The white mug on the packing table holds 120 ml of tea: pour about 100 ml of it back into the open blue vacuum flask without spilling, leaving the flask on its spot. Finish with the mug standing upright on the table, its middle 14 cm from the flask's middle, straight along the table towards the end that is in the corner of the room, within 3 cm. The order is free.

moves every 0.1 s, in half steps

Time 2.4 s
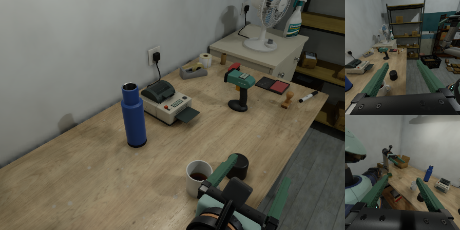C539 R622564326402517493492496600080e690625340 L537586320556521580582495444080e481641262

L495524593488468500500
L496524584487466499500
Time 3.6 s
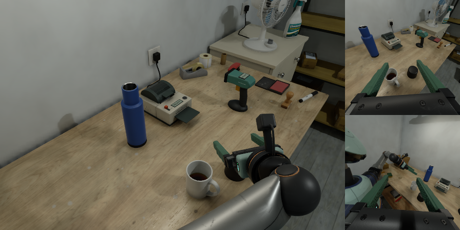C539 R622564326402517493492496600080e690625340 L535604353488550586597488521080e481587265

L502534513487466499500
L503534507487466499500
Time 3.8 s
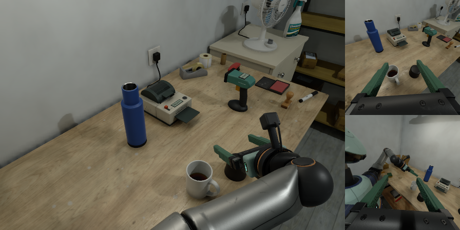C539 R622564326402517493492496600080e690625340 L535607354480553583595489530080e486577269

L502538504487466499492
L503544499487466499500
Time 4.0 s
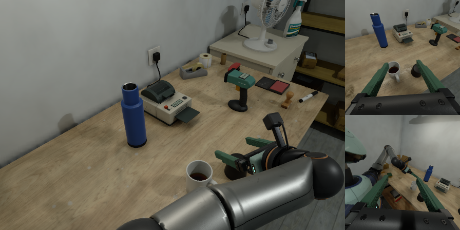C539 R622564326402517493492496600080e690625340 L536612355467558575588491546075e492568275

L503548495487466499485
L505556489487468499500e556468562
